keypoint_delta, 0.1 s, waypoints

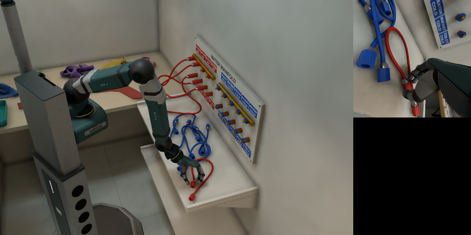R 71 1240 1187, 11 92 -38, 98 -4 17, 30, tips 15 24 124, 21 70 125, 4 69 125. Base. Camera 2046, 0 59 81, 100 0 0

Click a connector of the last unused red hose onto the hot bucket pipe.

R501510500505500500496500499t500501500i500500500 B500500500
